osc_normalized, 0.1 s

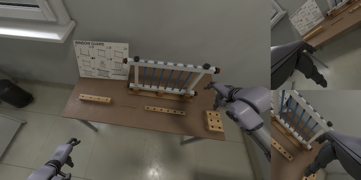R 456 -425 302, 0 -4 -100, 100 -9 0, 96, tips 15 -12 123, 26 105 125, 5 106 125, -11 40 66, -27 38 59. L 291 318 120, 0 -2 -100, -100 10 -1, 96, tips 15 12 123, 26 -104 125, 5 -106 125, -11 -40 66, -27 -38 59. Base. Head -6 60. Camera 226 -7 854, 50 -6 -87, -11 -99 0

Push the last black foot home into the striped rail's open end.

[-0.084, 0.047, -0.106, 0.009, 0.006, 0.018, -1.00, 0.000, 0.000, 0.000, 0.000, 0.000, 0.000, 0.000, 0.000, 0.000, 0.000, 0.000, 0.000, 0.000, 0.000, 0.000, 0.000, 0.000, 0.000, 0.000, 0.000, 0.000, -1.00, 0.000, 0.000, 0.000, 0.000, 0.000, 0.000, 0.000, 0.000, 0.000, 0.000, 0.000, 0.000, 0.000, 0.000, 0.000, 0.000, 0.000, 0.000, 0.000, 0.000]
